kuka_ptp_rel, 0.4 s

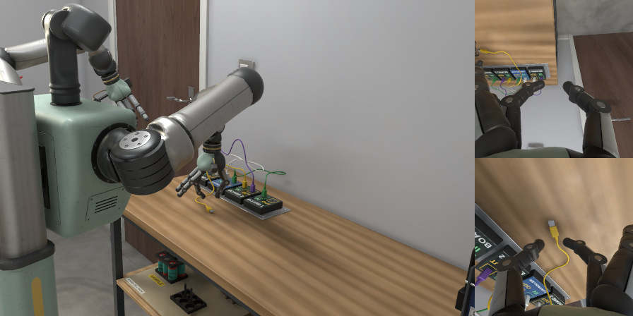R joints 113 4 -118 85 -66 26 28, 550 2 842, -2 1 -100, -78 62 2, 30, tips 0 -25 145, 23 102 129, 0 23 147, -23 103 129. L joints 146 69 -121 113 -79 16 25, 529 361 1039, 41 -15 -90, 34 94 0, 29, tips 0 24 145, 23 -102 129, 0 -23 146, -23 -99 132. Torso joints 603. Base. Camera -530 -946 1427, 75 59 -30, 62 -78 4

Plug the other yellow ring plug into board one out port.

R: PTP_REL {A1 -1.90, A2 -2.58, A3 -2.59, A4 -2.21, A5 2.65, A6 -0.22, A7 -10.02}
R: GRIP(29.6)
L: PTP_REL {A1 -0.01, A2 -0.06, A3 0.01, A4 0.02, A5 0.01, A6 0.00, A7 0.07}
L: GRIP(29.7)
